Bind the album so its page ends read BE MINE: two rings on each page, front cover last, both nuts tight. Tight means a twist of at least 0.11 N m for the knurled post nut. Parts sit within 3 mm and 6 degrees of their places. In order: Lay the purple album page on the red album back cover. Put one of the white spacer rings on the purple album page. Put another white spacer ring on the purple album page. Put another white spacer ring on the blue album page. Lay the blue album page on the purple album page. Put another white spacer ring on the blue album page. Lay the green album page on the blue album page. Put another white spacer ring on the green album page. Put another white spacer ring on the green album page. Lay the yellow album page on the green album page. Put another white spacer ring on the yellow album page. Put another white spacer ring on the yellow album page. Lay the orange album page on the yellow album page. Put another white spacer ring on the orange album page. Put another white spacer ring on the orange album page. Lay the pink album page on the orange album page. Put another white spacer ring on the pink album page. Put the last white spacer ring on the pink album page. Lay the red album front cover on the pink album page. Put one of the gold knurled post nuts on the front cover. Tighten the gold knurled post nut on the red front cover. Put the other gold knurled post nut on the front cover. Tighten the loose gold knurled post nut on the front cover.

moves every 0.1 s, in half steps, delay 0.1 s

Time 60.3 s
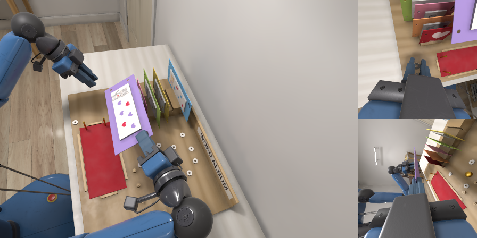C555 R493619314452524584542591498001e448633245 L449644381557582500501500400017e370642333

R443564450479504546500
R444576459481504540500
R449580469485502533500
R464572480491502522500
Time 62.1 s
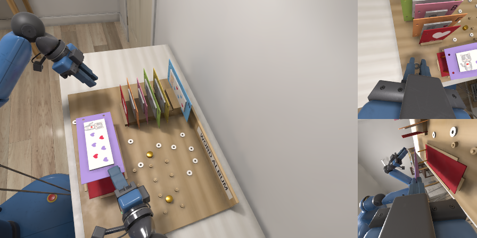C555 R478642303447520582507598480001e431640240 L449644381557582501501500400017e370642333

L500500500
hold
R498504499
R497508497
R497510497
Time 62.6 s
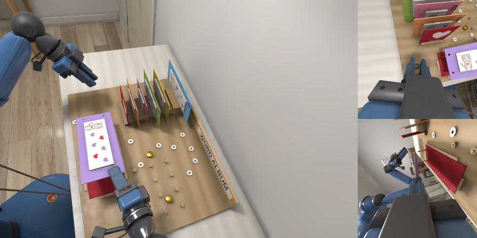C555 R478643303447520582507598480001e431640239 L449644381557582501501500400017e370642333

R498510499
R500512500
R500514500
R500518500
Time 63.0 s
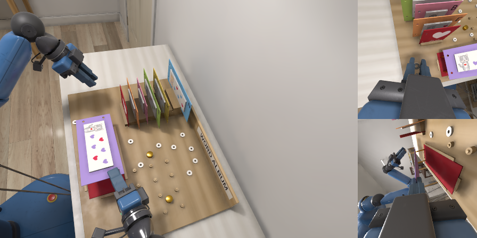C555 R477646303447520582507598481001e430640239 L449644381557582501501500400017e370642333

R500526500
R500534500
R500538500
R500536500
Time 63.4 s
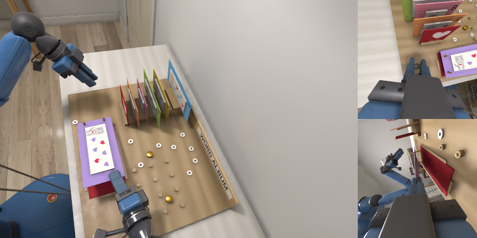C555 R477652303447520582507598481001e430640239 L449644381557582501501500400017e370642333

R500528500
R500514500
hold
R500500500
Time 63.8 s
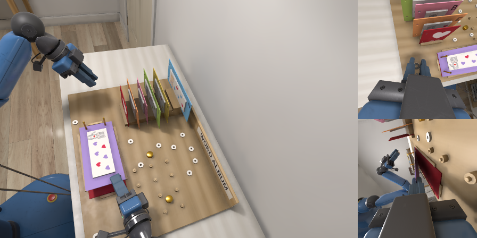C555 R477657303447520582507598481001e430640239 L449644381557582501501500400017e370642333

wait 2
R500500500500500500540
R500500500500500500540
R500500500500500500540
R500500500500500500540
R500498500500500500540
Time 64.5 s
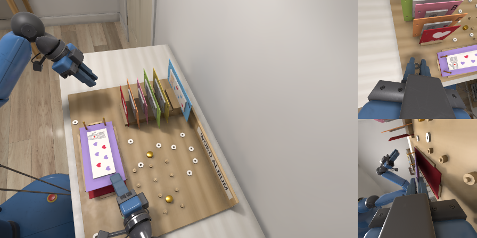C555 R478658303447520582507598481023e430640239 L449644381557582501501500400017e370642333

R500498500500502500540
R498500499500500500534
R498500499
hold
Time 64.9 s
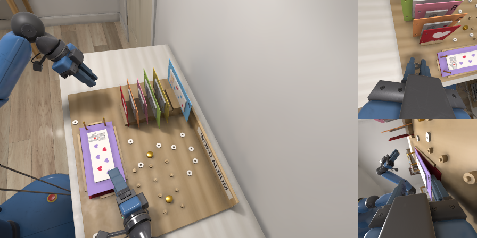C555 R477657303447520582507598481072e430640239 L449644381557582501501500400017e370642333

hold
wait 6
R505498485 L498504472501504504500
R510496470500502500500 L498508441501510509500
R512488462500508500500 L497512417500512513500
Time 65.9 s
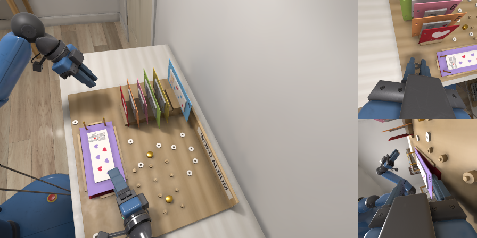C555 R478657302447520582507598481072e430640239 L449645379556583500499500400017e369642332

R513480466501512496500 L495516404499514515500
R514482488494504481500 L495516399501516517500
R515490511484494465460 L495518404501514515500
R515502526479486460460 L497526430501512511500
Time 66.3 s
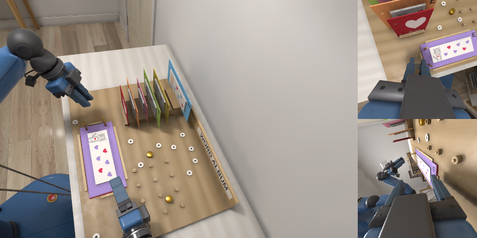C555 R481654296453528584516596477072e430640238 L448648356545589496488501401017e361641331

R515512532477482459460 L499530458498508508500
R515514532476482458500 L500518479
R515514530474482458500
R515514530476482458467 L498500499
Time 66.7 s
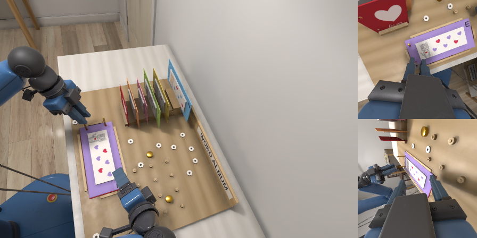C555 R485656303457557570549580465051e435639242 L448653347540591493483500401017e358640332

R517512531477484459500
R517512531477486459500 L500500500
R519510531478488457500
R520510530479488455500
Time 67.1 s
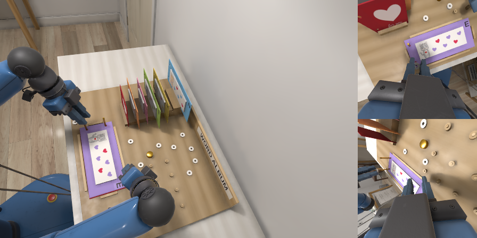C555 R489659310471580553575553461025e436638248 L447653347540591493483500401017e358640332

R520510530479488455500
R520510530478488457500
R520508530479488460500
R517506525484490465500
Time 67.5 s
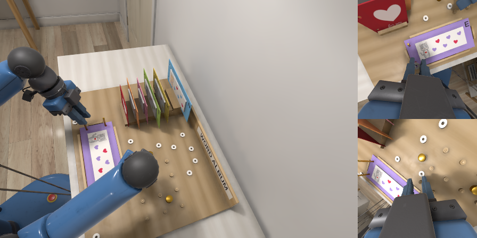C555 R493662317497593536591518463025e435637253 L447653347540591493483500401017e358640332

R513504519488494473500
R505502510492496485500
R501500503
hold
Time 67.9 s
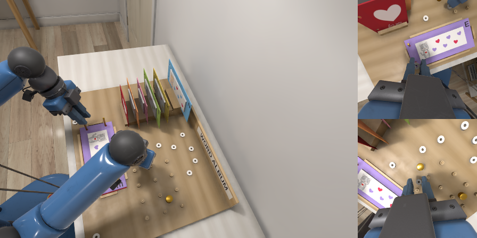C555 R495662320511595529594500467025e433637255 L447653347540591493483500401017e358640332

hold
hold
R500510500 L500504500
R501524498 L500510500
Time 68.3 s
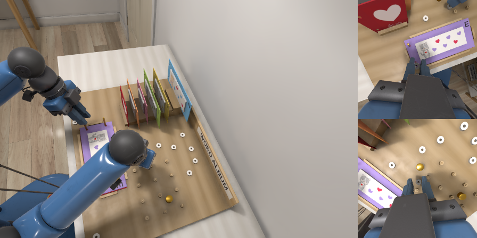C555 R496663320511595529594500467025e433637255 L448653347540591493483500401017e358640332

R501528498 L500510500
R500524500 L500510500
R500516500 L500514500
R500510500500500500475 L500520500
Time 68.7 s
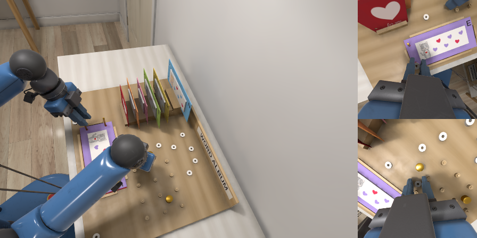C555 R496668320510595529594500467025e432638254 L448656347540591493483500401017e356640332

R500504500 L500534500
L500546500
L500542500
L500534500
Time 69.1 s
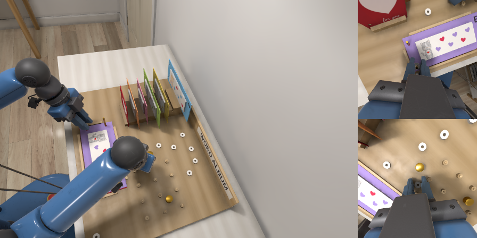C555 R496669320510595529594500467017e432638253 L448664347540591493483500401016e352639330

L500520500
hold
hold
hold
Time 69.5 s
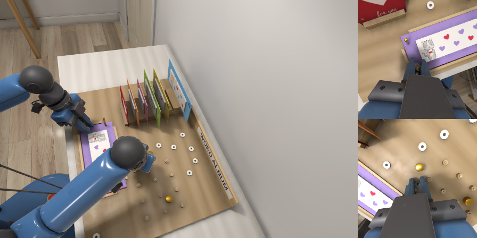C555 R496669320510595529594500467016e432638253 L448668347540591493483500401016e351639330

hold
L500500500500500500510
L500500500500500500507
hold
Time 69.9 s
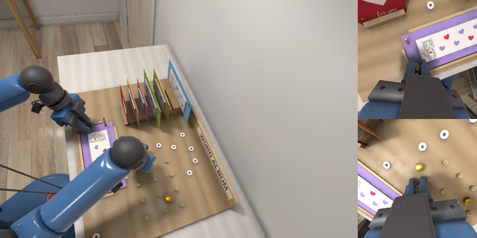C555 R496669320510595529594500467016e432638253 L448668347540591493483500401020e351639330

hold
hold
hold
R497488503
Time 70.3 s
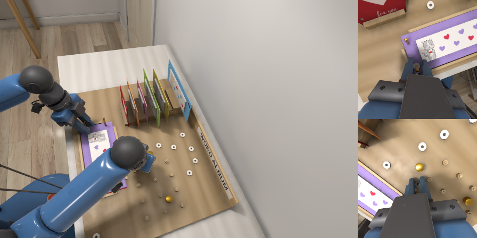C555 R496669320510595529594500467016e432638253 L448668347540591493483500401023e351639330

R488466511
R472456529 L500484500
R450464551 L500458500
R437472566 L495436503500504500500
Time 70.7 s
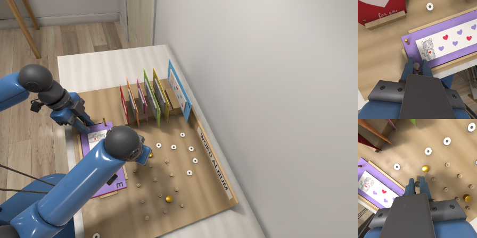C555 R489662326511595529594500466016e432637257 L448663347540591493483500401023e353639331

R434472569 L487426506500508500500
R432472568 L470452515500520500500
R432474568 L446502529500536500500
R434472567 L445536526500542500500
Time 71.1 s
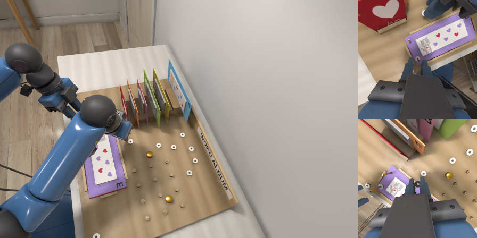C555 R474656342511595529594499466016e429635265 L441655351539591487467500406023e355640327

R432472566 L465548516500536500500
R441484559 L486538506500524500500
R459502541 L496518501
R478510522
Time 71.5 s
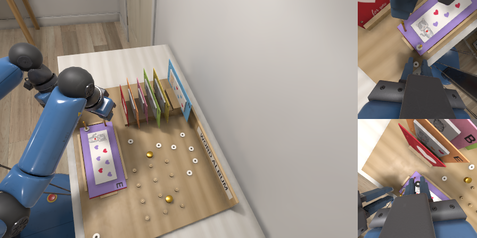C555 R462652354511595529594500466016e427633272 L436662353536591479450500413023e354639323

R493506508
hold
hold
hold
hold
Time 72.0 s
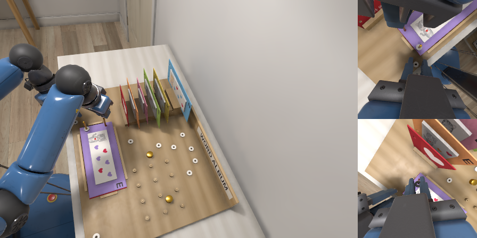C555 R461653356510595529594500466016e427633273 L436662353536591480450500413023e354639323

hold
hold
R499506497 L500510500
R499512497 L499522502
R499512497 L499526502
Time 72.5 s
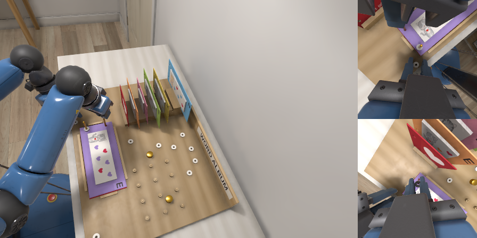C555 R461655355510595529594500466016e426633272 L436665353536591479450500413023e353638322

R501510498 L500524500
R500514500 L500518500
R500522500 L500510500502500501476
R500534500
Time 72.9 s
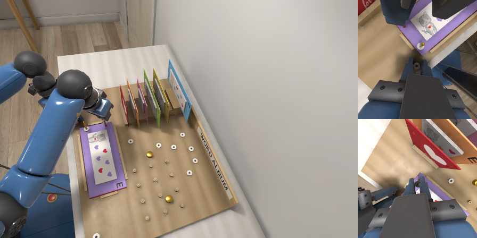C555 R461658355510595529594500466016e426634271 L436669353536591480450500413023e352638322

R500542500
R500544500
R498536499
R498520499
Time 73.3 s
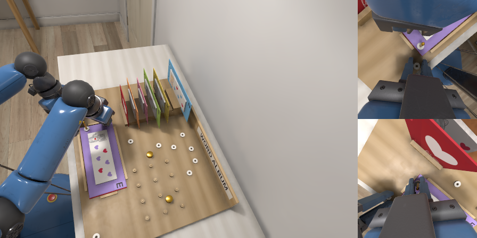C555 R461667355510595529594500467016e425635268 L436669353536591480450500413021e352638322

R500504500
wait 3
L500500500
hold
hold
R500500500500500500510 L505474510499494497500
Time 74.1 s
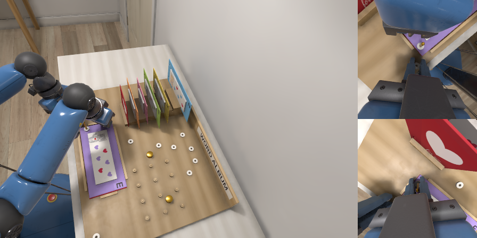C555 R461668355510595529594500466016e425635268 L436669353536591480450500413016e352638322

R500500500500500500508 L511446525497486495500
L523436552497474491500
L535438574496460486500
L540440584497454484500
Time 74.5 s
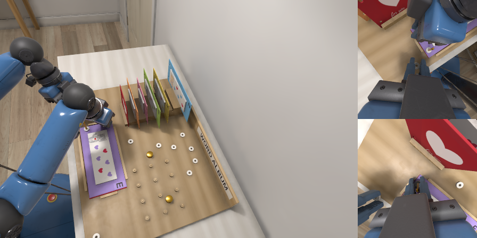C555 R461668355510595529594500466024e425635268 L441656364546588486469501405016e361640325

R500496500 L540442584497454484500
R500472500 L531448573496462486500
R500446500 L523460554497472489500
R504424499502500501500 L512480529500484494500
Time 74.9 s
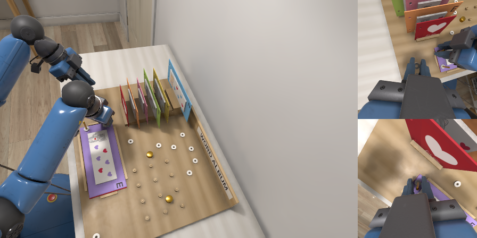C555 R461662355510595529594500466024e425634269 L448645380557582498498500400016e370642333

R512412495506498500500 L504494508501494498500
R538424487517490499500
R566442479527482500500
R579450475532478500500
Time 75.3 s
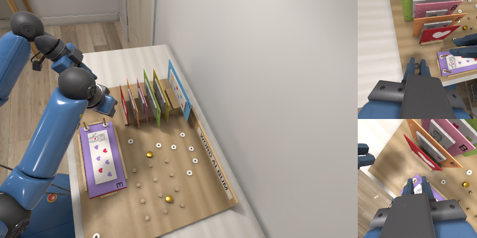C555 R469645353508591541596504474024e430633269 L448644381558582500500500400016e370642333

R579450475532478498500
R579450477532478498500
R579450477534478498500
R581456482534478498500
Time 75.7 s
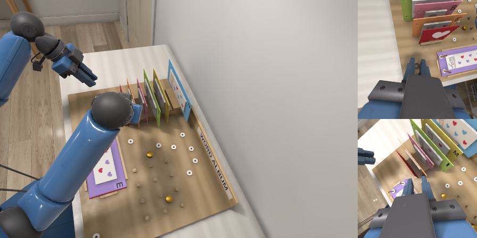C555 R487634347499577564599507493024e439633263 L448644381557582500500500400016e370642333

R585462490534478498500
R591470498536478499500
R591478504534478498500
R591484512534478498500
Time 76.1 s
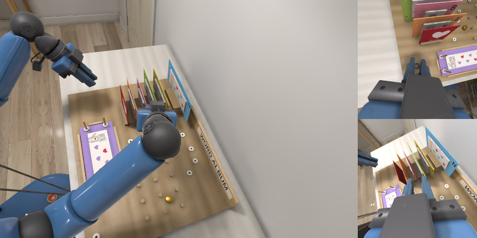C555 R507627346487558581599505512024e453628261 L448644381557582500500500400016e370642333

R589490518534478498500
R580494518530482499500
R570496516524484497500
R562498516521486499500
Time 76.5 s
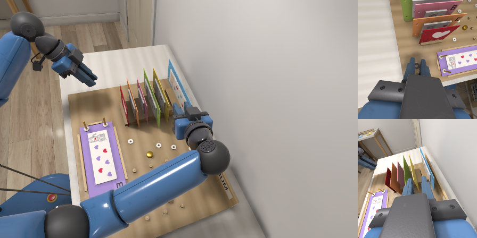C555 R525626350474538589596500528024e469615264 L448644381557582500500500400016e370642333

R555498513519488500500
R541498509515490499500
R522498503
hold
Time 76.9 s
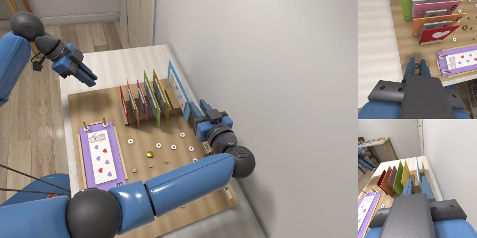C555 R535625352468528591594496534024e481601266 L449644381557582500500500400016e370642333

R497502501500500500500
R497500501
hold
R500502500 L499502502
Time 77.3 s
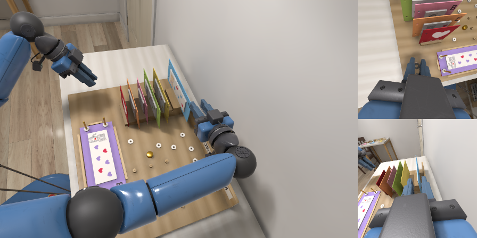C555 R534625352468527591594496535024e481601267 L448644381557582500500500400016e370642333

R500512500e498514499 L500512500e502512501
R500528500e500532500 L500528500e501530503
R500540500e500542500 L500538500e501542503
R500538500e500542500 L500538500e501542503
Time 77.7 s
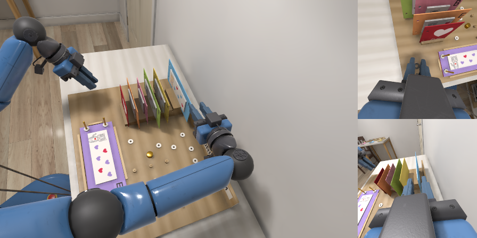C555 R534631352468528591594496534024e481606267 L448650381557582500500500400016e370648333

R500530500e500534500 L500530500e502532501
R498516499e500518500 L500516500e500516500
hold
hold
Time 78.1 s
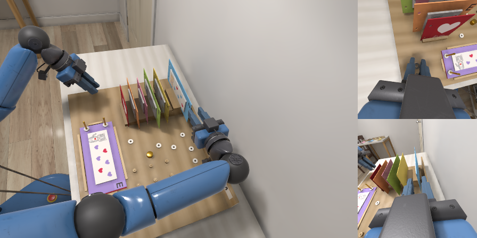C555 R534635352468527591594496535024e480611267 L449654381557582500500500400016e370652333

hold
hold
R493508523
R485514546
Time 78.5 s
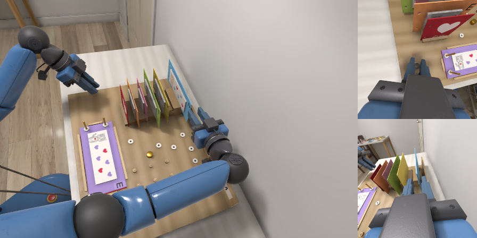C555 R534636354468527591594496535024e480610268 L449654381557582500500500400016e370652333

R482512549
R485510539
R491506520
hold
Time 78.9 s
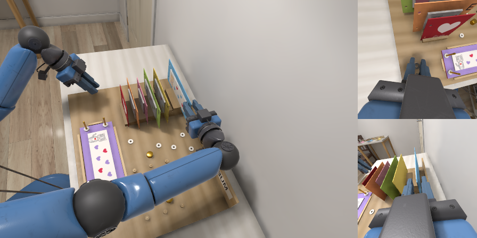C555 R531638363468527591594496535024e480607272 L448654381557582500500500400016e370652333

hold
R501500498500500500476
hold
hold
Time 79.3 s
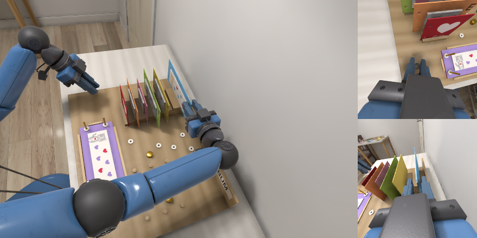C555 R531638362468527591594496535024e480608272 L448654381557582500500500400016e370652333

hold
hold
hold
hold
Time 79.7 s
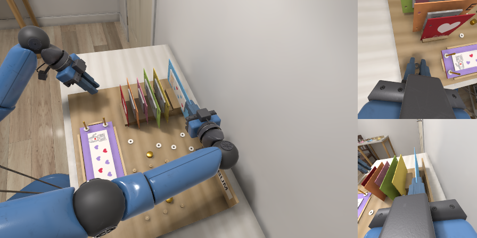C555 R531638362468527591594496535001e480607272 L448654381557582500500500400016e370652333

hold
R500494500 L498494499
R500480500e500484500 L498480499e500482500
R500464500e500466500 L500464500e500464500
R499458497e498460499 L500458500e500458500
